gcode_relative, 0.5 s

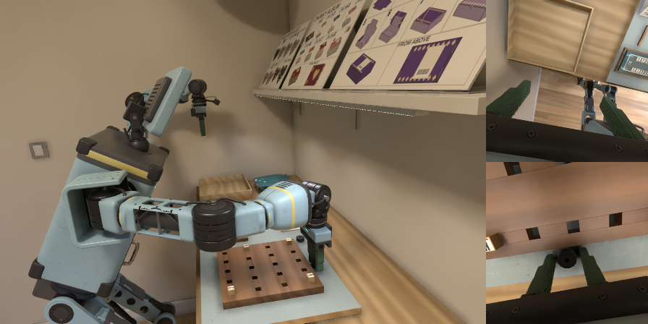R 626 -320 36, 0 0 -100, -4 100 0, 40. L 358 394 352, 0 0 -100, 0 -100 0, 110. Base. Camera 326 -1093 554, 14 96 -24, 98 -16 -8

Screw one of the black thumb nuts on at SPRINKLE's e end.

T1 G91 G1 X0.1 Y0.0 Z1.0 A0.0 B0.0 C0.0 S20.5
